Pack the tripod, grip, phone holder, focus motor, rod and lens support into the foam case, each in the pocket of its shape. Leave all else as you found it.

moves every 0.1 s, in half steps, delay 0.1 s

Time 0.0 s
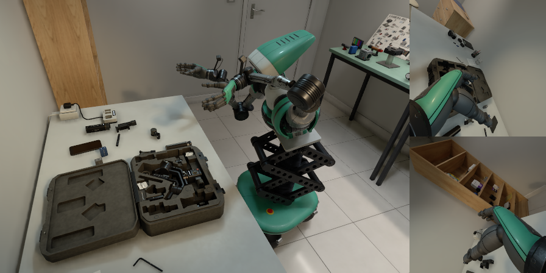C535 R470643611411491455456498590096t515488623i521606624m504606625r487607622l472604602e562721635 L502627507401516501497479598096t515512623i521394624m504394625r487393622l472396602e586600461

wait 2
Li501500500r500511501l500502501
Li502500500m501500500r500542494l502524507
Lm502500500r502564467l506554496
Li502500500r503552448l507562468
Lr502525453l504539454
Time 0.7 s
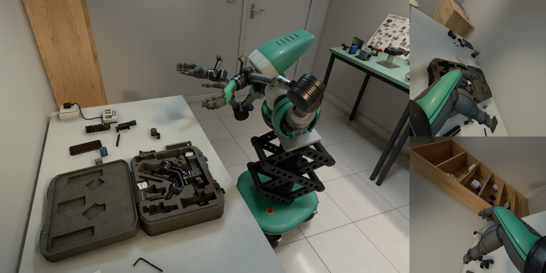C535 R470643611411491455455498590096t515488623i521606624m504606625r487607622l472604602e562721635 L502627507401516501497479598096t515512623i523395624m505394625r488435615l474421609e586600461

Lr501504475l502513465
Ll501500485
Lr500500498l501500497
Lr500500498l501500498
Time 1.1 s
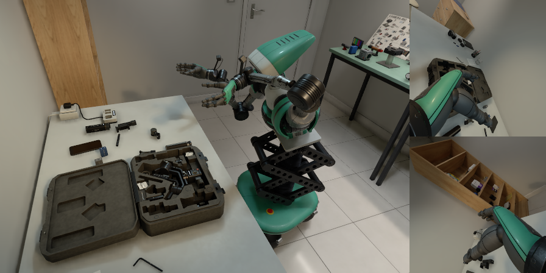C535 R470643611411491455456498590096t515488623i521606624m504606625r487607622l472604602e562721635 L502627507401516501497479598096t515512623i524395624m506394625r490460568l479461564e586600461

R499500504500498503500 Ll500500498
R497504508501494506500
R494506511503490510500 Ll500500498
R495506514504488511500
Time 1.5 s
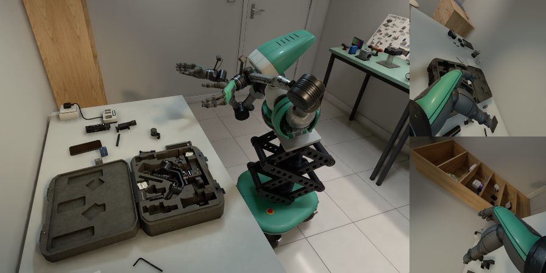C535 R470643612412489454454496589096t515488623i521606624m504606625r487607622l472604602e564721636 L501627507401516501497479598096t515512623i524395624m506394625r490460566l479461562e586600461

R493508515506488512500
R493508515508488513500 Ll500500499
R492510514510488513500
R492508514512488511500
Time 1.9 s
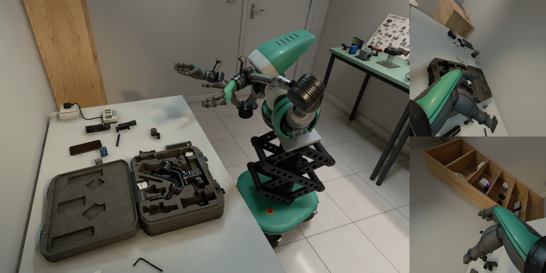C535 R469645615418484445446488584096t515488623i521606624m504606625r487607622l472604602e571721642 L501627507401516501497479598096t515512623i524395624m506394625r490460566l479461560e586600461

R492508517514488511500
R492508517516488509500
R492508514517488508500
R492506514518488506500
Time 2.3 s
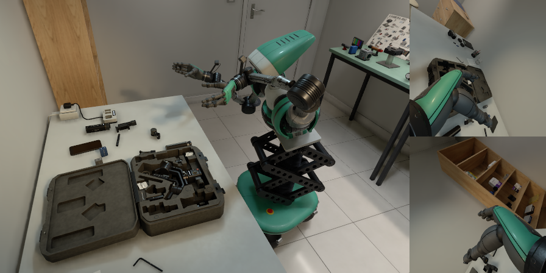C535 R467647618425484436440475576096t515488623i521606624m504606625r487607622l472604602e577718652 L501627507401516501497479598096t515512623i524395624m506394625r490460566l478461560e586600461

R492506514519488505500e517456563
R492506517519490505500e516450565
R493506515520490503500e513444562
R492508514523490500500
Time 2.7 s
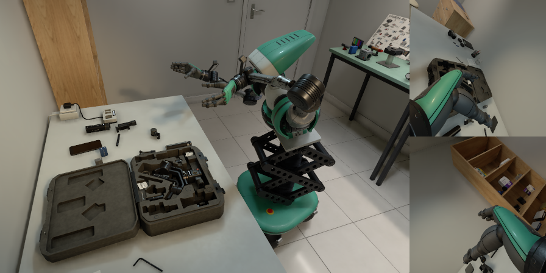C535 R466648621431490428435463567096t515488623i521606624m504606625r487607622l472604602e581709665 L501627507401516501497479598096t515512623i524395624m506394625r490460566l478461560e586600461

R491506516524492498500
R493506515524492495500
R493504515525492494500
R492504517524492491500
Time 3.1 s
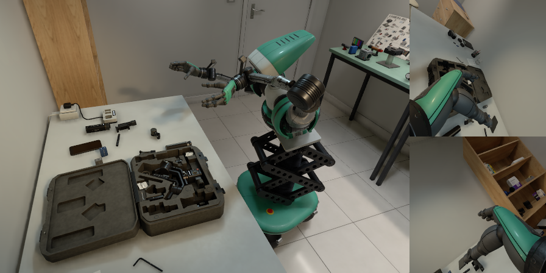C535 R464650624436504423431453555096t515488623i521606624m504606625r487607622l472604602e583694678 L501627507401516501497479598096t515512623i524395624m506394625r490460566l478461560e586600461

R492506517526494489500
R495506514523494490500
R496504509517496491500
R497502510514498491500
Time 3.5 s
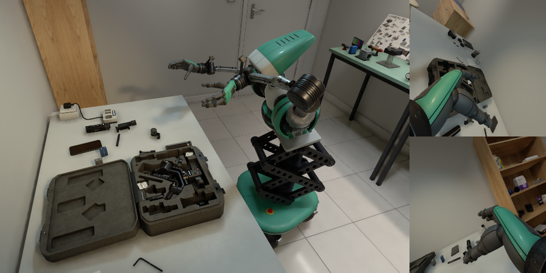C535 R463652628442522422425449542096t515488623i521606624m504606625r487607622l472604602e585673687 L501627507401516501497479598096t515512623i524395624m506394625r490460566l478461560e586600461

R498502509513498490500
R497504508514496488500
R496504505514496488500
R496502505513498490500
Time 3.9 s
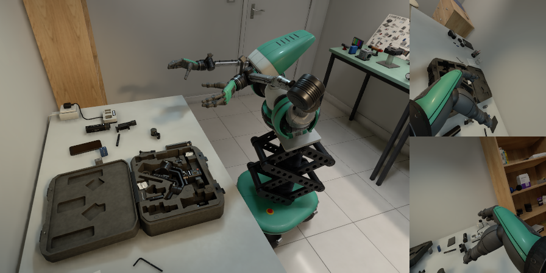C535 R462653629445534423420451535096t515488623i521606624m504606625r487607622l472604602e586660689 L501627507401516501497479598096t515512623i524395624m506394625r490460566l478461560e586600461

R498500506513498490500
R496502509515496484500
R494504511519494479500
R493502512519496475500
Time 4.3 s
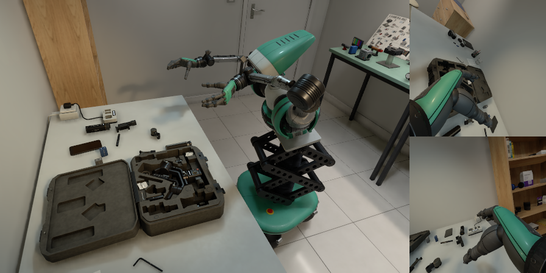C535 R461654630450546426415456530096t515488623i521606624m504606625r487607622l472604602e584656689 L501627507401516501497479598096t515512623i524395624m506394625r490460566l478461560e586600461

R493502512519498472500
R492504514517500471500
R492504514516500469500
R490504513514500468500
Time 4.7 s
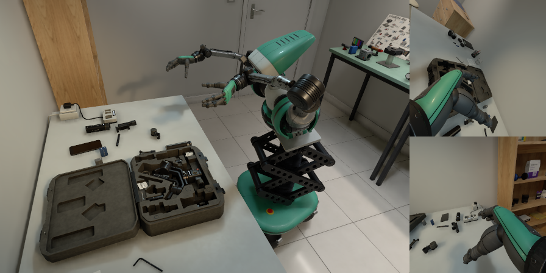C535 R460655633464564433407471523096t515488623i521606624m504606625r487607622l472604602e578654689 L501627507401516501497479598096t515512623i524395624m506394625r490460566l478461560e586600461

R490504513511502468500
R493502512509502472500
R496502509505502476500e469484491
R496502505502502484500e479486494
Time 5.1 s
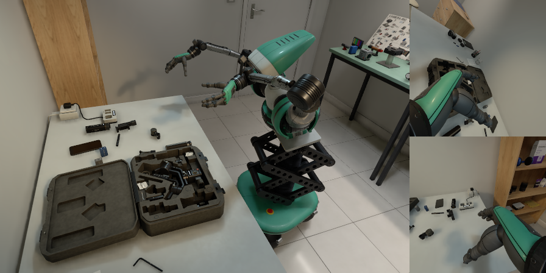C535 R459657636480576439403492522096t515488623i521606624m504606625r487607622l472604602e569652687 L501627507401516501497479598096t515512623i524395624m506394625r490460566l478461560e586600461

R498500503503500490500
hold
R499500502
hold
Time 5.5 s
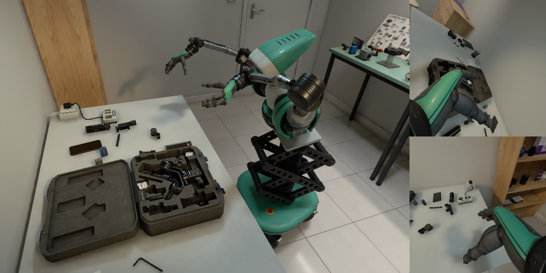C535 R458657637487579440402500522096t515488623i521606624m504606625r487607622l472604602e566650685 L502627507401516501497479598096t515512623i524395624m506394625r490460566l478461560e586599461

hold
hold
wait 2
L499500494504498498500
L499504484512498497500e512506491
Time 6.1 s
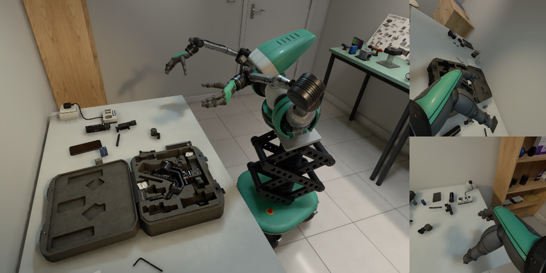C535 R458657637487579440402500522096t515488623i521606624m504606625r487607622l472604602e566650685 L501627507401516501497479598096t515512623i524395624m506394625r490460566l478461560e586599461

L498512476521496496500e519508485
L498516466530494493500e524514478
L496520459540492490500e530520470
L496524456553492490500e537526465
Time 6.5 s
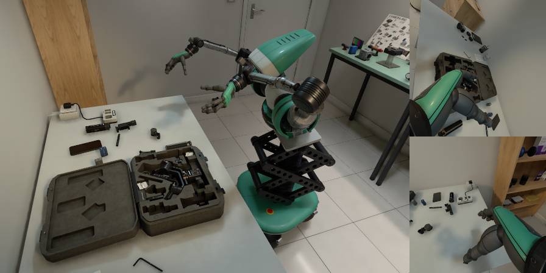C535 R458657637487579440402500522096t515488623i521606624m504606625r487607622l472604602e566650685 L501630501402521500492461592096t515512623i524395624m506394625r490460566l478461560e589601458

L497528458564490491500e540534460
L498528463576490493500e543542457
L499528472586492495500e544554456
L496518482600492498500e545564454
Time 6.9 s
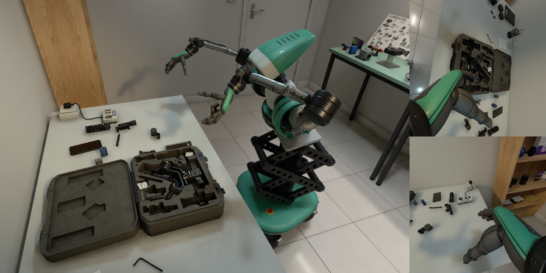C535 R458657637487579440402500522096t515488623i521606624m504606625r487607622l472604602e566650685 L500636493403525506483422560096t515512623i524395624m506394625r490460566l478461560e598608450

L494504495612492502500e540574455
L489486504622492505500e533584457
L484464508630494508500e523596460
L478442503638494510500e512606464
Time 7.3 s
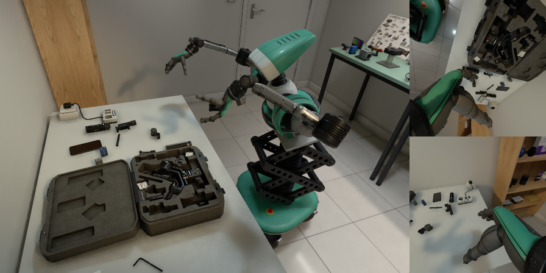C535 R458657637487579440402500522096t515488623i521606624m504606625r487607622l472604602e566650685 L498635493402513517483404477096t515512623i524395624m506394625r490460566l478461560e606624440

L473424492645494507500e497612470
L467414475650496504500e481616478
Re500500500 L458414456654498499500e466616489
L447428437656500493500e448616498
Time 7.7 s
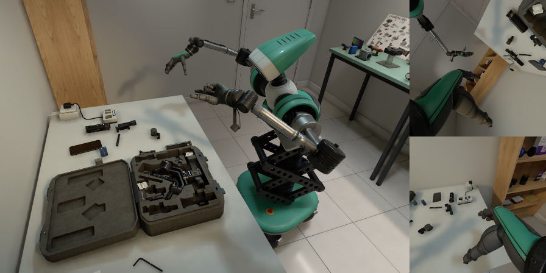C535 R458657637487579440402500522096t515488623i521606624m504606625r487607622l472604602e566650685 L491618490401492514488477403096t515512623i524395624m506394625r490460566l478461560e606647434

L433446436654504486500e430610510
L415482440648508474500e419598521
L398514462641514464500e406584531
L386544498631520454500
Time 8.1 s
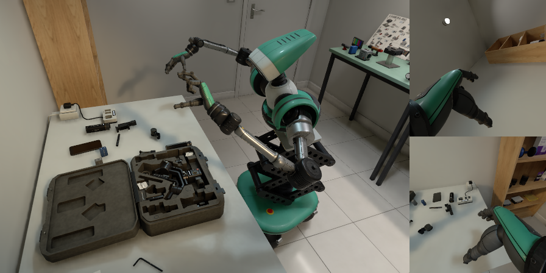C535 R458657637486579440402500522096t515488623i521606624m504606625r487607622l472604602e566649685 L475610477401497510492579440096t515512623i524395624m506394625r490460566l478461560e593669435

L379568541618524444500
R500498500 L379584579602524435500e395536558
L390600608586522427500
L409610619565518424500
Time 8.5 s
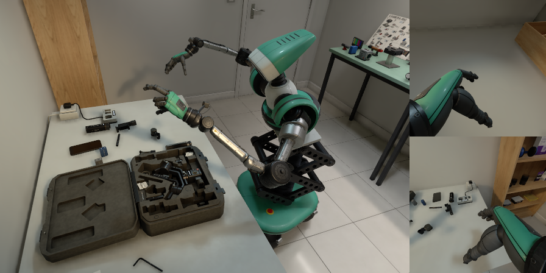C535 R458657637486579440402500522096t515488623i521606624m504606625r487607622l472604602e566649685 L449627489410525536532593516096t515512623i524395624m506394625r490460566l478461560e571680445

L430612615546512427500
L452608609530508430500
L476600605518506433500e445488549
L493590598512506438500e453480542
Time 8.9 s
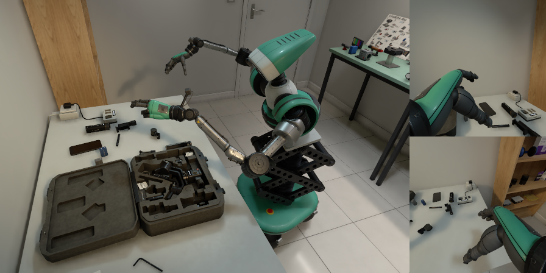C535 R458657637487579440402500522096t515488623i521606624m504606625r487607622l472604602e566649685 L437652516437553556577554535096t515512623i524395624m506394625r490460566l478461560e554681459

L507578590507508445500e460480540
L515568579502508451500e464482538
L521556569497506458500e470482533
L522546557497506465500e475484529
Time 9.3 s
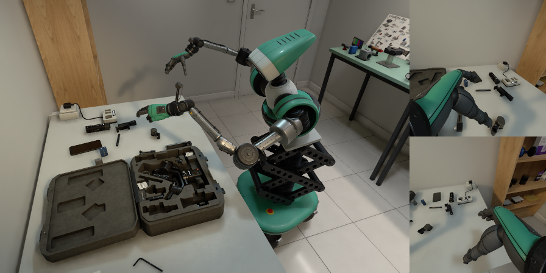C535 R458657637487579440402500522096t515488623i521606624m504606625r487607622l472604602e566649685 L440669535465571561593518532096t515512623i524395624m506394625r490460566l478461560e545677468

L522532544496504472500e482486524
L517522531497504480500e487490518
L511514518497502488500e493492510
L506506509
